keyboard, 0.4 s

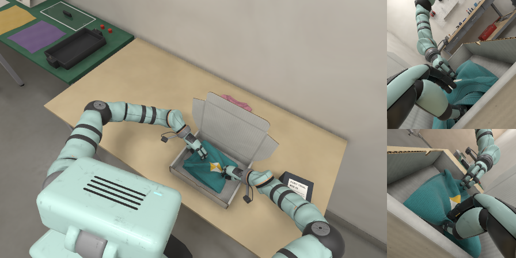R 189 926 365, -16 98 14, -74 -21 64, 0, tips 15 38 103, 18 50 106, 3 44 104. L 68 895 446, 30 92 -23, -73 38 57, 35, tips 12 -16 104, 18 -63 105, 3 -63 105. Base. Camera 1745, 4 84 55, 100 -5 0

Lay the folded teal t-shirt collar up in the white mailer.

R> r1 s1 thumb -1 -6 5 index 1 5 4 middle 0 3 1 L> a9 r12 w5 j1 x1
